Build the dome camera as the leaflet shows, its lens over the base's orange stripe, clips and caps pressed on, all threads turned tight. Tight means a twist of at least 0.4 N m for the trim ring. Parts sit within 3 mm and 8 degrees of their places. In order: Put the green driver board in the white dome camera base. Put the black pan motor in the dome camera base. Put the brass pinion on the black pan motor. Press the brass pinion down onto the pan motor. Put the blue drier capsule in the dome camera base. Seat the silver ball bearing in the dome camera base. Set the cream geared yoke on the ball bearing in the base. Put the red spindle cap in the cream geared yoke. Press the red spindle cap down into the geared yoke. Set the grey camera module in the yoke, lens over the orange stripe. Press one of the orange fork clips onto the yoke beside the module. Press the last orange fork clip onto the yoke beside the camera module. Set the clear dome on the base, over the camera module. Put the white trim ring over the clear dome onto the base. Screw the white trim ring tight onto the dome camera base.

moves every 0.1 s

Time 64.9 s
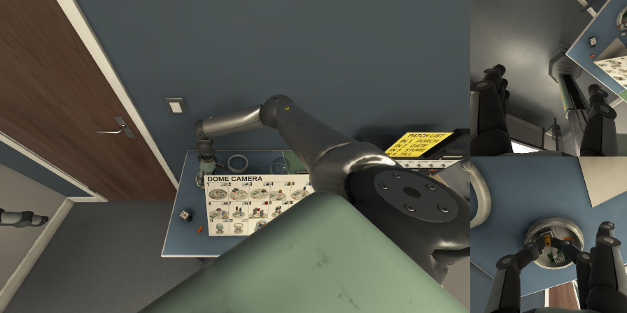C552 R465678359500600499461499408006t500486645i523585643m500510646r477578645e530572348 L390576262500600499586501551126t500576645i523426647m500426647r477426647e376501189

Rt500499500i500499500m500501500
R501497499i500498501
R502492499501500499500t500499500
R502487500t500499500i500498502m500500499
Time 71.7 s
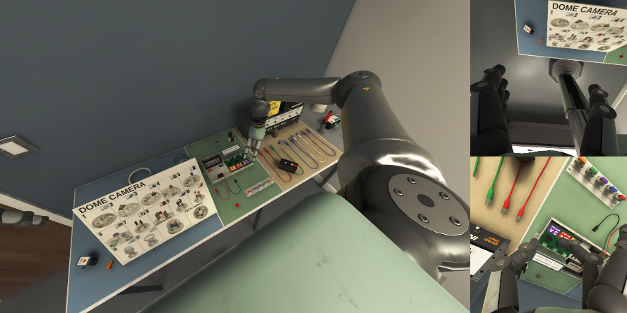C552 R522653389500600500461500408028t500477645i523602629m500522647r477603629e575555346 L389576262499600499586501551126t500576645i523426647m500426647r477426647e374501190

B519489483
B532480470
B539474462
B542472459
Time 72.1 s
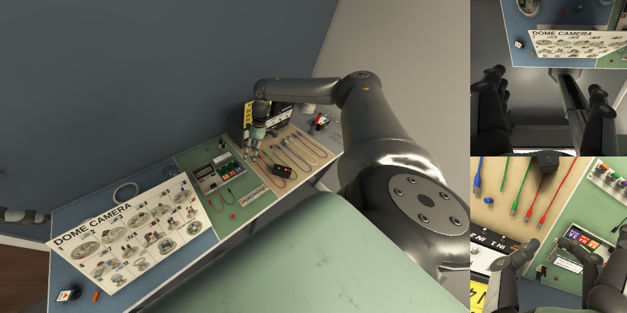C552 R524653389500600500461501408028t500477645i523602629m500522647r477603629e576555345 L391576263500600499586500551126t500576645i523426647m500426647r477426647e377501186

B539474462
B530480471
B516489483
hold
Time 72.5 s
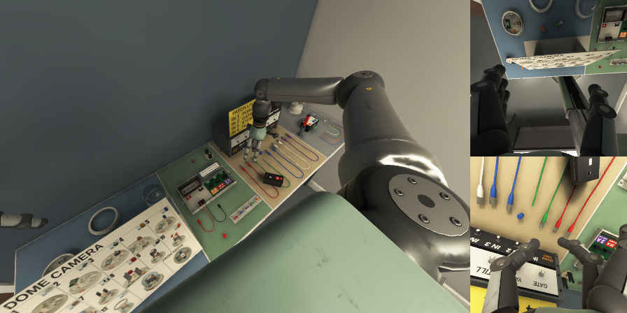C553 R523653386500600500461500408028t500477645i523602629m500522647r477603629e577554342 L390576260499600498586502551126t500576645i523426647m500426647r477426647e375501184

hold
hold
hold
hold
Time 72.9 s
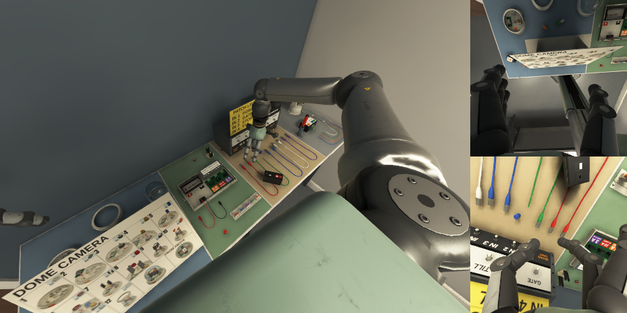C552 R523652389500600501461501408028t500477645i523602629m500522647r477603629e578555347 L390576262500600499586501551126t500576645i523426647m500426647r477426647e376501191

hold
hold
hold
hold
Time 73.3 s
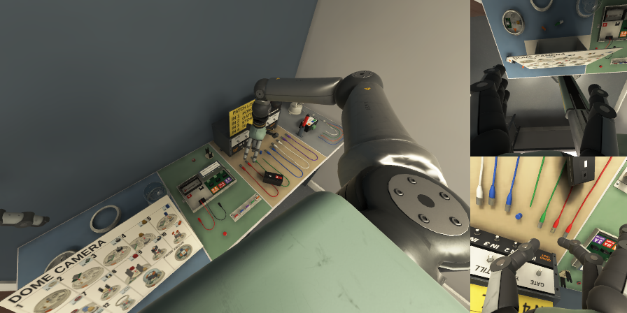C552 R523653388500600500461500408028t500477645i523602629m500522647r477603629e577555345 L390576261500600499586501551126t500576645i523426647m500426647r477426647e376501189

hold
R502512506500486500500
R506526514500472500500
R508532517500465500500
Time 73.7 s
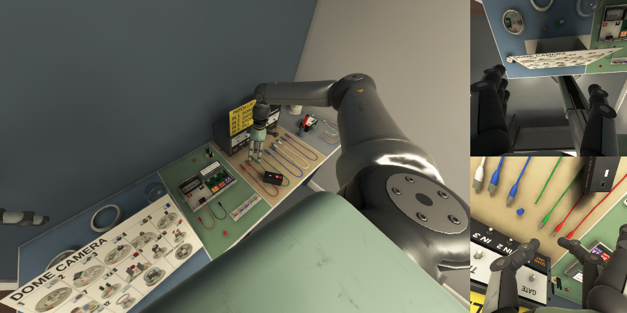C552 R525660392500600500487500401028t500477645i523602629m500522647r477603629e575557347 L390576262500600499586501551126t500576645i523426647m500426647r477426647e376501189

R508533516500463500500
R507530513500467500500
R505527508500473500500
R503515504501485500500
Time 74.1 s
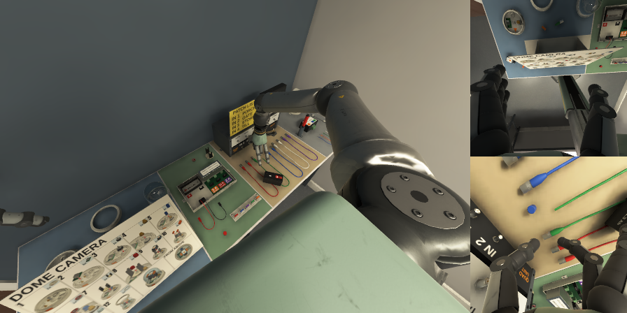C552 R527672397500600500529500404028t500477645i523602629m500522647r477603629e568562348 L390576262500600499586501551126t500576645i523426647m500426647r477426647e376501189

hold
hold
hold
R509503509500500500500
